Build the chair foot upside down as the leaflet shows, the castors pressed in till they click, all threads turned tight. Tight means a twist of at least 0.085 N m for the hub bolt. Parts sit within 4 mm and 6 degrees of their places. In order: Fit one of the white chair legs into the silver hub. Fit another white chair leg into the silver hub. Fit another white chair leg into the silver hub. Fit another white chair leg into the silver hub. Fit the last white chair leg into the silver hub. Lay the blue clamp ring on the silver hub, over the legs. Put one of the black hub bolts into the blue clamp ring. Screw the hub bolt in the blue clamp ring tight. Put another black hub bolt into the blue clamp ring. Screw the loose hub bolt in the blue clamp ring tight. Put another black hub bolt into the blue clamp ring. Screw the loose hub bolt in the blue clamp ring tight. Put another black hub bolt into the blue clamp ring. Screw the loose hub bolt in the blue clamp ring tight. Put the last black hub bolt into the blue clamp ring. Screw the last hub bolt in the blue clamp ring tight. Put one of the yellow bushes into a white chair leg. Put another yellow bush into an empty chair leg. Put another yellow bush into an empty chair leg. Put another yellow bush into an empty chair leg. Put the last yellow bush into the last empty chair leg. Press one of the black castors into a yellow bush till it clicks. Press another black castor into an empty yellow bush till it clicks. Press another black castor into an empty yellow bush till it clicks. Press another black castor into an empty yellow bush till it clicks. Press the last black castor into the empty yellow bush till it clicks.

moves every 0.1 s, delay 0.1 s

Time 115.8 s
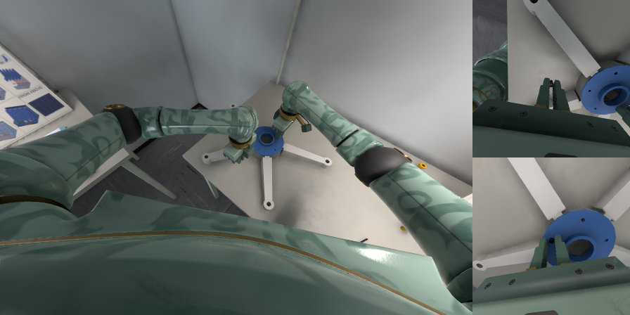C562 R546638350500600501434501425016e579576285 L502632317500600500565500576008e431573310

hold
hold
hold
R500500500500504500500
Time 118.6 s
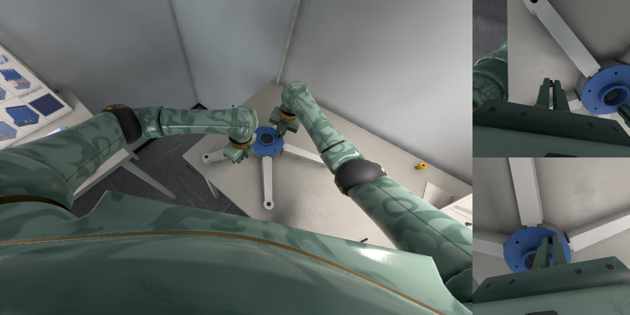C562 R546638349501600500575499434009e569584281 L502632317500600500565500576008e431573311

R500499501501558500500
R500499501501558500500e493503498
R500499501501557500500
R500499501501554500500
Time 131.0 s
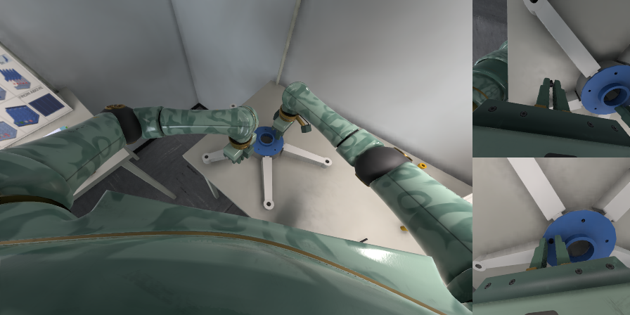C562 R546639350500600500434500424009e579576285 L502633317500600500565500576008e431573310

hold
hold
R500499500500503500500
R500499500500523500500
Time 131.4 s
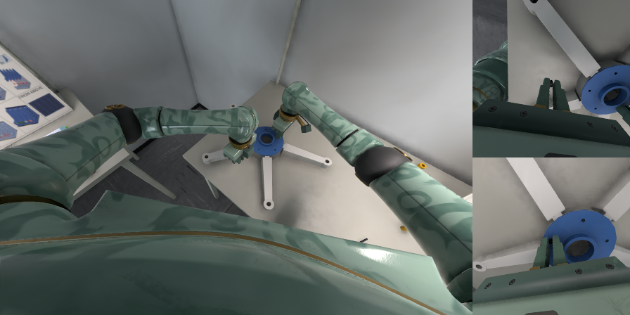C562 R546639350500600500434500425009e579576285 L502633317500600500565500576008e431573310

R500499500500544500500
R500499500500555500500
R500499500501558500500
R500499500501558500500
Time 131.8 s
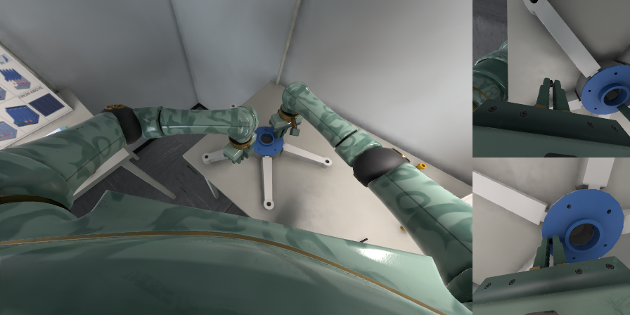C562 R546639350500600500402500478009e578577285 L502633317500600500565500576008e431573310

R500499500500558500500
R500499500500557500500
R500499500501558500500
R500499500501557500500
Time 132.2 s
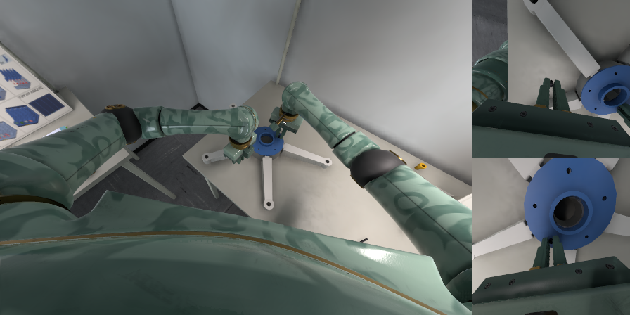C562 R546639350501600500419500558009e577578285 L502633317500600500565500576008e431573310

R499499500501557500500
R499499500501557500500e500501500
R499499500501557501500
R500499500501557501500
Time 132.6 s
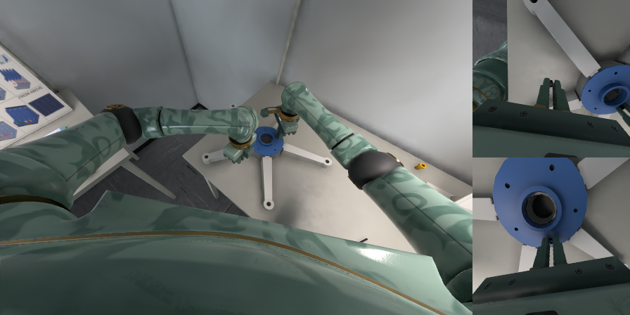C562 R546639350501600500499500600009e576579284 L502632317500600500565500576008e431573310

R500499500500557501500
R499499500500558500500
R499499500501558500500
R499499500501557500500
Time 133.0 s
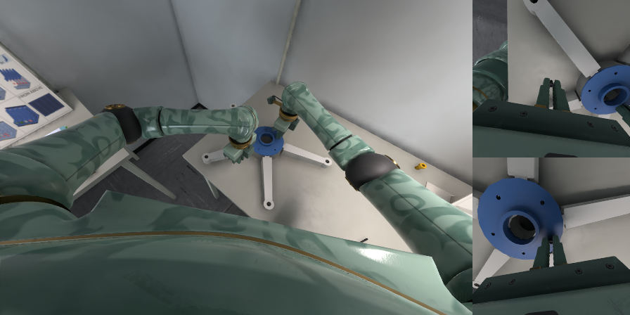C562 R546639350501600500566499575009e575580284 L502632317500600500565500576008e431573311

R499499500501557501500
R499499500501557501500
R499499500501558501500
R499499500501557501500
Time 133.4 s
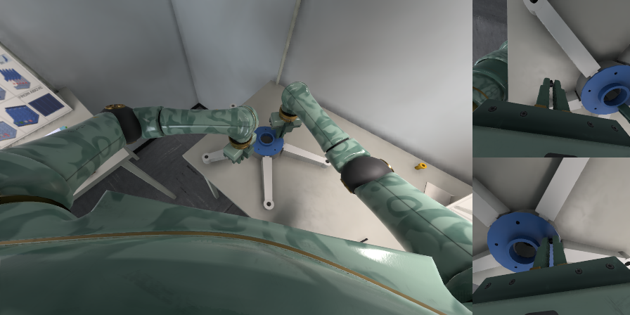C562 R546639350501600500600499492009e572582282 L502632317500600500565500576008e431573310

R499499501501558501500
R499499501501558501500
R499499501501558501500
R499498501501557501500
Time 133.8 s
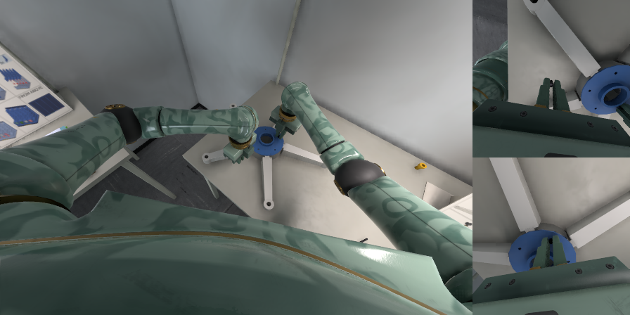C562 R546639350501600500560500420008e569584281 L502632317500600500565500576008e431573311

R499498501501557500500e494503498
R499498501501557500500
R499498501501554501500
R499498501501534501500
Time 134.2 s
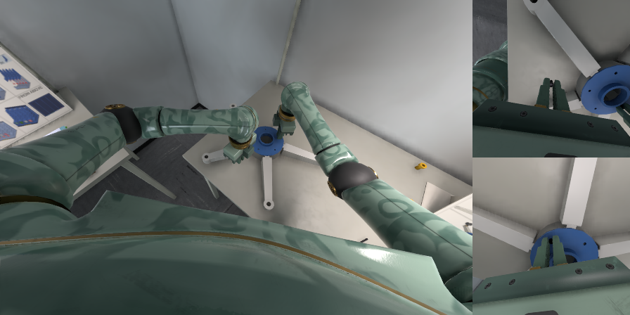C562 R546639350501600500491500400008e567585280 L502632317500600500565500576008e430573310

R499498501501513500510
R499498501501502500507
R500499500
hold
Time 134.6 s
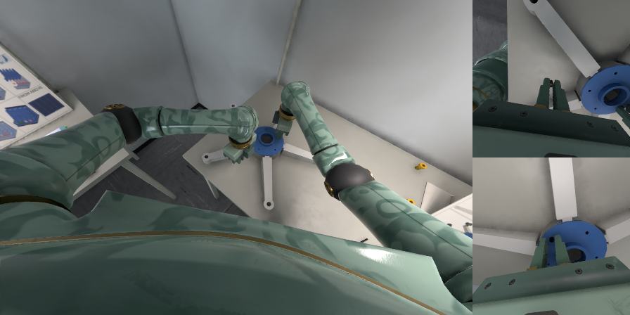C562 R546638350500600500471501404015e565586280 L502632317500600500565500576008e431573310

R501500499500496500500
R500500499500476500500
R500500499500455499500
R500500499500445499500
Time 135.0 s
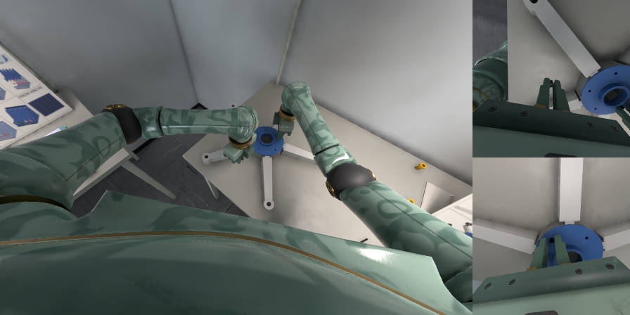C562 R546639350501600501504501400015e567586280 L502632317500600500565500576008e431573310

R500499500499444500500
R500499500499443500500e510492505
R500500500500442500500
R500500499500442500500
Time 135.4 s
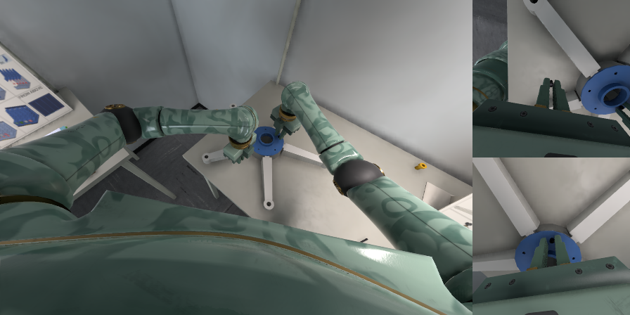C562 R546639350501600500569500428015e570584281 L502632317500600500565500576008e431573310

R500499499499442500500
R500499500499442500500
R500500500500443500500
R500499499500443500500
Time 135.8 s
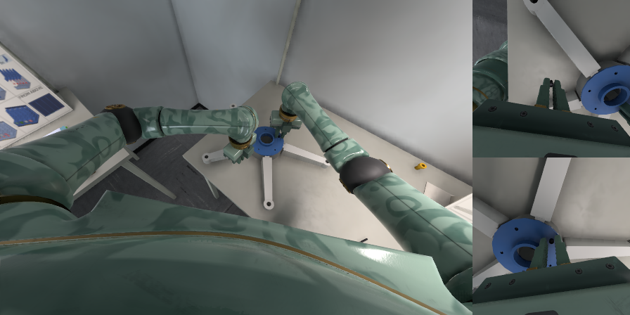C562 R546639350500600500599500514015e573582282 L502633317500600500565500576008e431573310

R500499499500443499500
R500500500500442499500
R500500500499442500500
R500499500499443500500
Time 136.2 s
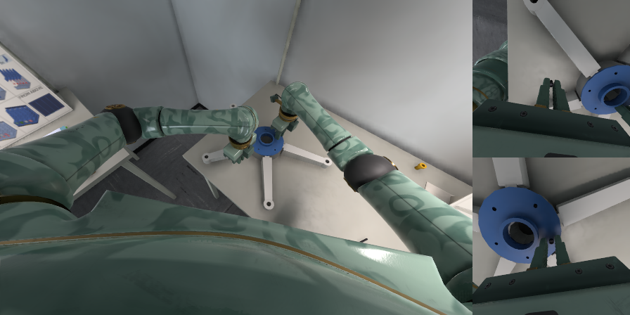C562 R546639350501600500556500583015e575580283 L502633317500600500565500576008e431573310

R500499499500442500500
R500500499500443500500
R500500500500443500500
R500499500500443500500
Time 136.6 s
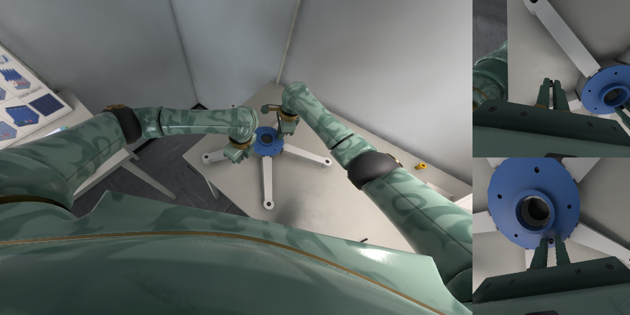C562 R546639350500600500487500599015e576579284 L502633317500600500565500576008e431573311

R500499500500442500500
R500499499500442499500
R500500499500443499500
R500500500500442500500
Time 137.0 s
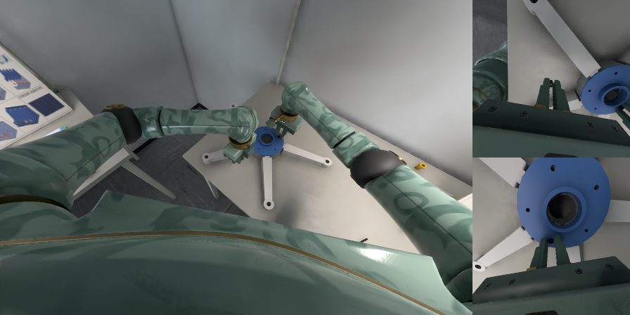C562 R546639350501600500418501557015e577578285 L502633317500600500565500576008e431573310

R500500500500442500500
R500499500500442500500
R500499499500446500500
R500499499499466500500
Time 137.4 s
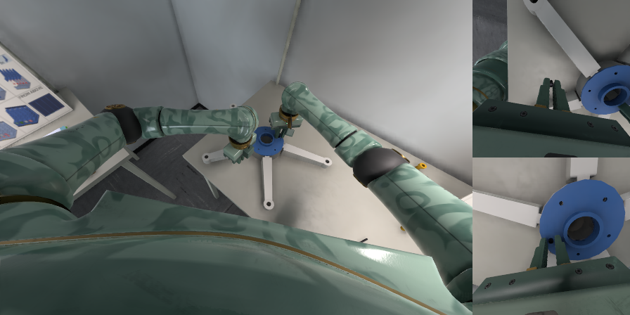C562 R546639350501600501405501469015e578577285 L502633317500600500565500576008e431573310

R500499499500486500500
R500500500
hold
hold
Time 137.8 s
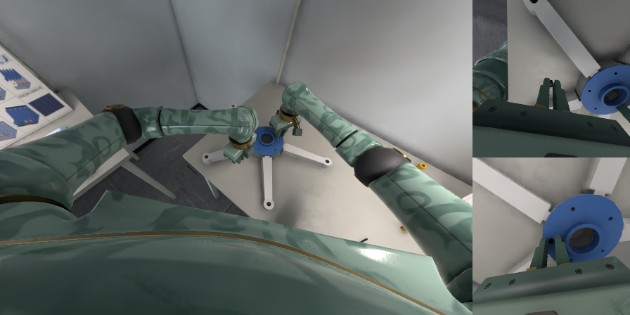C562 R546639350501600501410501457015e578576285 L502633317500600500565500576008e431573310

R500499499499478500500
R500499499499458500500
R500499500500467500500
R500500500500486500500
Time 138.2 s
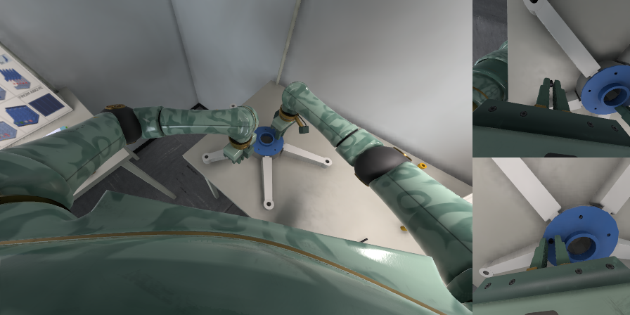C562 R546639350500600500433500426015e579576285 L502633317500600500565500576008e431573310

hold
hold
R500499500501501500485
hold
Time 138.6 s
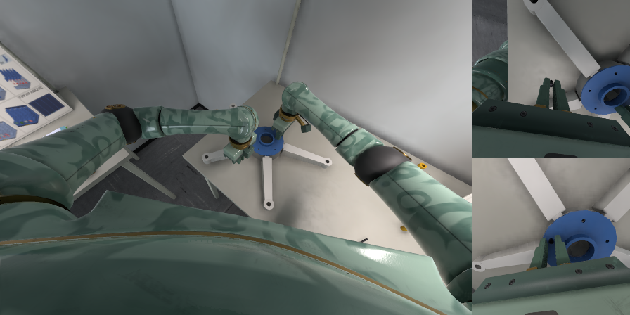C562 R546639350500600500435501424014e579576285 L502633317500600500565500576008e431573310

R500499499500500500500
hold
R500500499500504500500
R500500499500523500500
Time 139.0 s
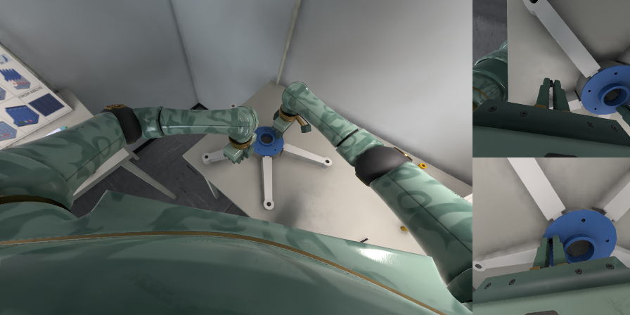C562 R546639350500600501433501426009e579576285 L502633317500600500565500576008e431573310

R500500499500544500500
R500500499500556500500
R500500499500558500500
R500500499500557500500
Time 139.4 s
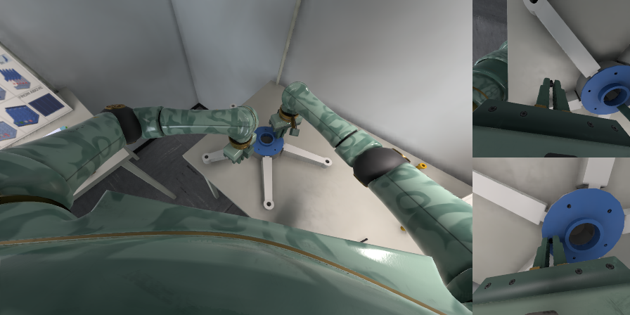C562 R546639350501600500401501488009e578577285 L502633317500600500565500576008e431573310

R500500499500558501500
R499500499501558501500
R499499499501558500500
R499499499500557500500e499500500
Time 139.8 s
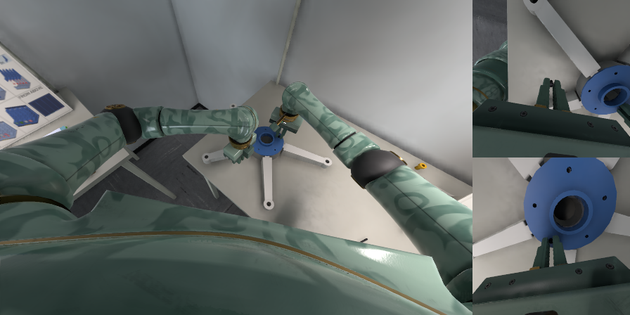C562 R546639350501600501419500558009e577578284 L502633317500600500565500576008e431573310

R499499499500557501500
R499499500500557501500
R499499500500557501500
R499499500501558500500
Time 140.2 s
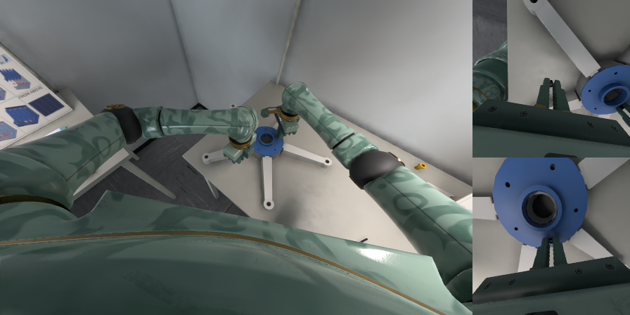C562 R546639350501600500498500600009e576579284 L502632317500600500565500576008e430573311

R499499500501557500500
R499499500501558501500
R499499500501557501500
R499499501501557501500
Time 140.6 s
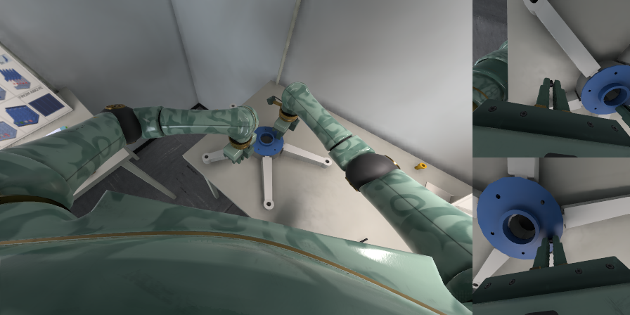C562 R546639350501600500565499576009e575580283 L502632317500600500565500576008e431573310

R499499501501558501500
R499499501501557501500
R499499501501558500500
R499499501501557500500
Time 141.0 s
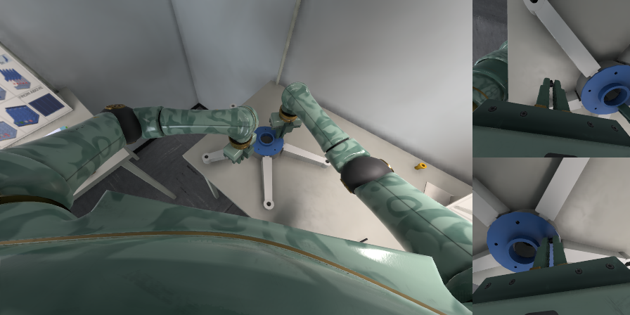C562 R546639350501600500600499491009e572582282 L502632317500600500565500576008e431573311

R499499501501557501500
R500499501501557501500e497503498
R500499501501558501500
R500499501501558500500
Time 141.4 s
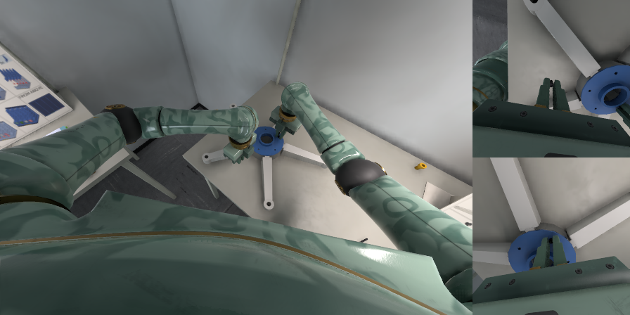C562 R546639350501600500561499421009e570584281 L502632317500600500565500576008e431573311

R500499501501558500500
R500499501501558500500
R500499501501553500500
R500499501501534500500
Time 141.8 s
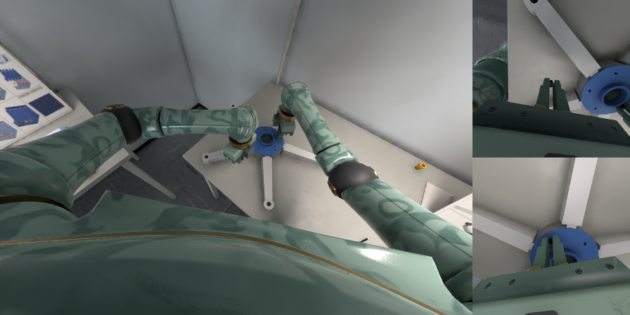C562 R546639350501600499483500401009e566585280 L502632317500600500565500576008e431573311

R500499501501513500510
R500499500501502500507
R500499500
hold
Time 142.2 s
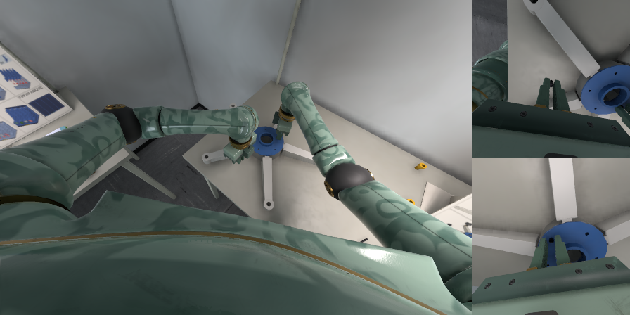C562 R546639350501600500471500404016e565586280 L502632317500600500565500576008e431573310

R500499500500496500500
R500499500500477500500
R500500500500456500500e511496502
R500500499500445500500
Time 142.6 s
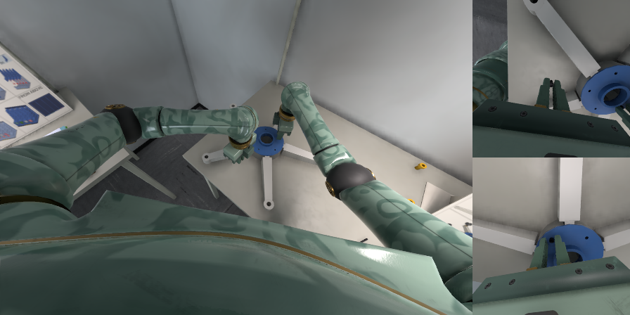C562 R546639350501600500504500400016e567585280 L502632317500600500565500576008e431573310

R500499499500444500500
R500499499500443500500
R500500500499444500500
R500500500499443499500
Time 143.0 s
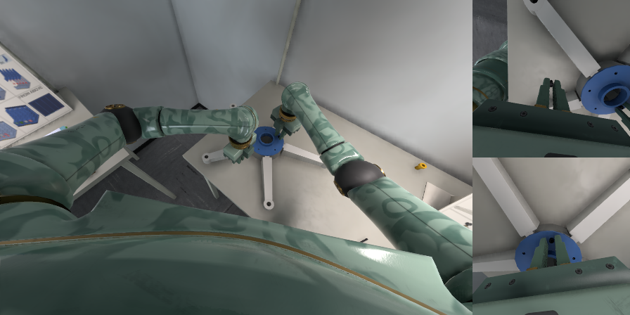C562 R546639350500600501568500427016e570584281 L502632317500600500565500576008e431573311

R500499500500443500500
R500499499500444500500
R501499499500443500500
R500500499499443499500
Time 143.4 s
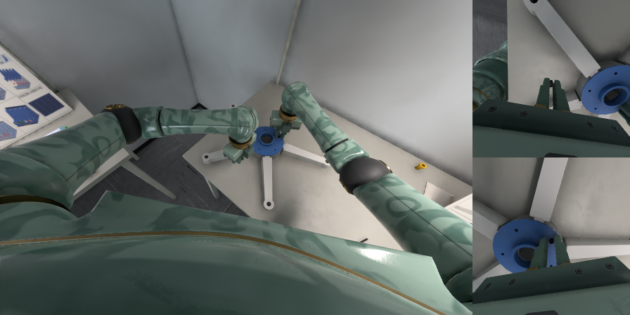C562 R546639350501600501600499501016e573582282 L502632317500600500565500576008e431573311

R499500500499444499500
R500500500500444500500
R500499499500444500500
R501499499500444500500
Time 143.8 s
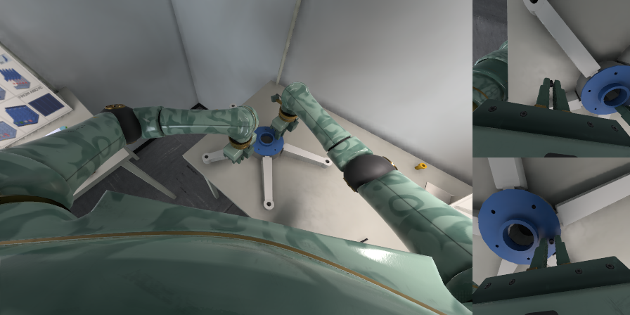C562 R546639350501600501560499580016e575580283 L502632317500600500565500576008e431573310

R500499500499443500500
R500500500499444500500
R500500500500444500500
R500499499500444500500
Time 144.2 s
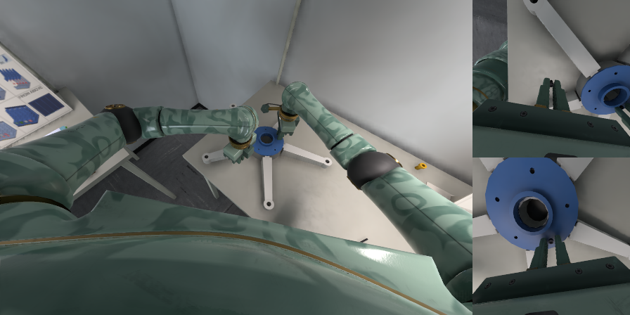C562 R546639350500600500482500598016e576579284 L502632317500600500565500576008e431573310

R500499499500443500500
R500499500500443500500
R500500500500444500500
R500500500500443500500
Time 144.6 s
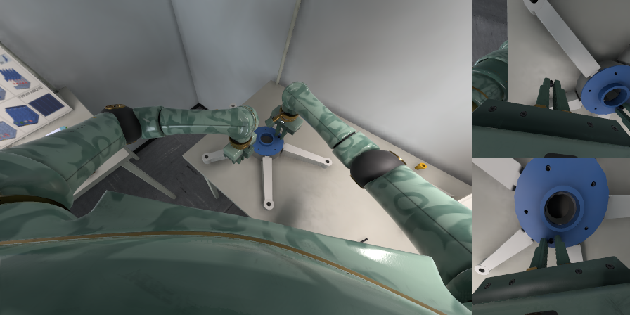C562 R546639350500600500416500554016e577578285 L502632317500600500565500576008e431573310

R500500499500447500500
R500499499500466500500
hold
hold
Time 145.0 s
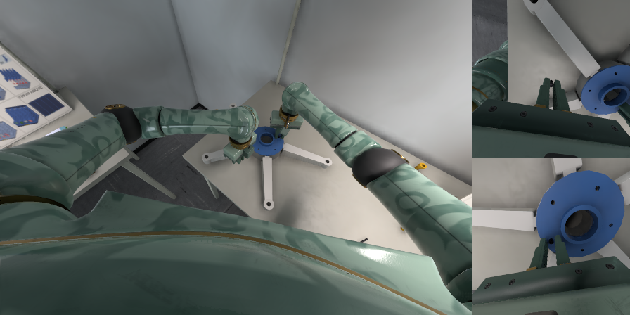C562 R546639350500600500400500506016e578577285 L502632317500600500565500576008e431573310

hold
R500500500500500500484
hold
hold
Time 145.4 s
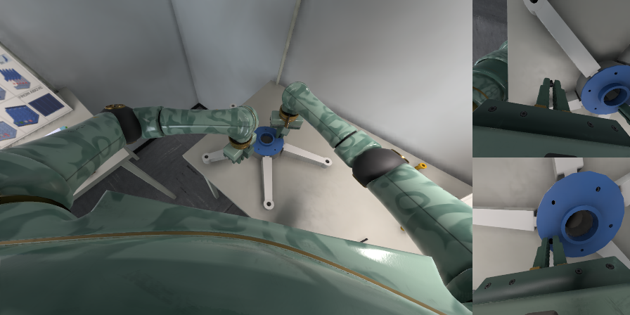C562 R546639350500600500400500506008e578577285 L502632317500600500565500576008e431573311

hold
R500500500501512500500
R500500500501534500500
R500500500500549500500
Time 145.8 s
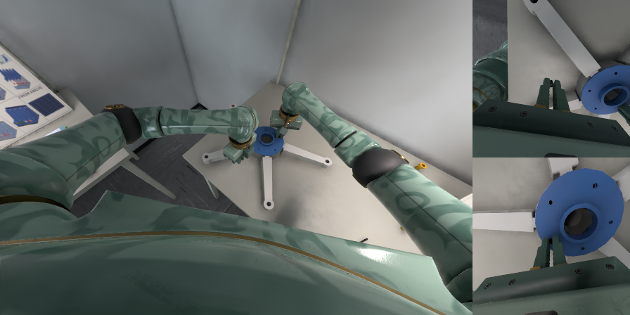C562 R546639350500600501404500528008e578577285 L502632317500600500565500576008e431573311

R500500500500554500500
R500500500500556500500e499500500
R500500500501556500500
R500500500501555500500
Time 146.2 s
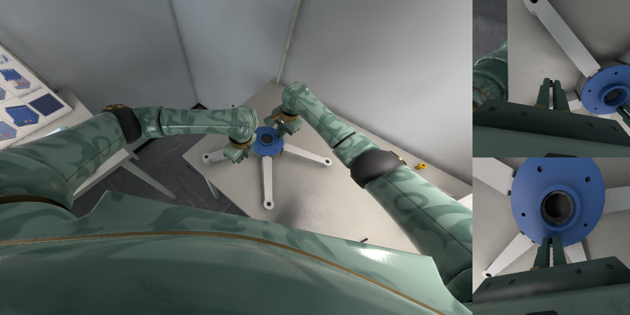C562 R546639350501600500453500588008e577578285 L502632317500600500565500576008e431573311

R500500500500555500500
R500500500500556500500
R500500500501555500500
R500500500501555500500
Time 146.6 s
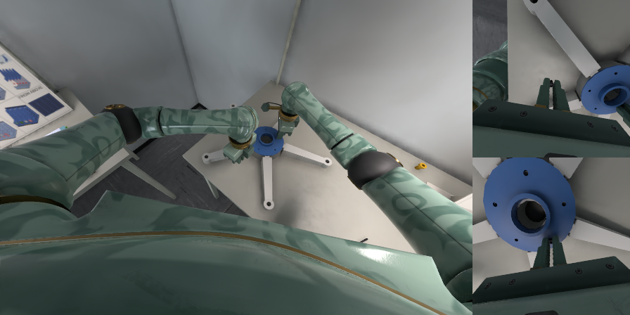C562 R546639350501600500521500598008e576579284 L502632317500600500565500576008e431573311

R500500500501555501500
R500500500501556501500
R499500500500556501500
R499500500500555500500
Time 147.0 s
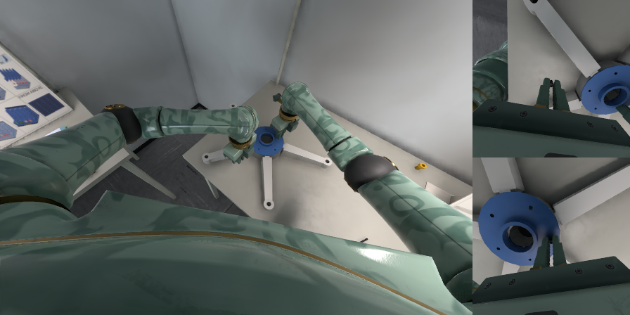C562 R546639350501600500590499543008e574581283 L502632317500600500565500576008e431573311

R499500500501555500500
R499499500501556500500
R499499500501556501500e497502498
R499499500501544501500
